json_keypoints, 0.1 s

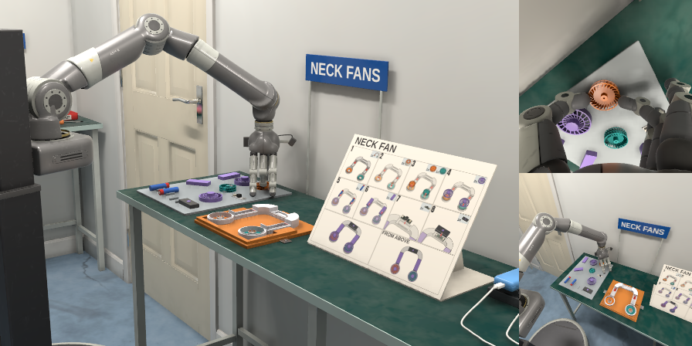R 637 -315 826, 0 0 -100, -79 -61 0, 44, tips 0 -37 160, 30 105 171, 0 30 160, -30 103 173. Camera -985 -1645 1378, 75 62 -24, 64 -77 1
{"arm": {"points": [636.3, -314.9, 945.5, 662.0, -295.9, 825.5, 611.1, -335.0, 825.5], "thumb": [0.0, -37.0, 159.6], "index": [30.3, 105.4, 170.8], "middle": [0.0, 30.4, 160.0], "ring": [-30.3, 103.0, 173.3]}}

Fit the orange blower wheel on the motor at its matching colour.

{"arm": {"points": [636.4, -314.9, 958.3, 656.2, -300.5, 838.3, 617.1, -330.5, 838.4], "thumb": [0.0, -29.2, 156.6], "index": [30.3, 97.4, 174.8], "middle": [0.0, 17.8, 155.1], "ring": [-30.3, 108.2, 169.4]}}
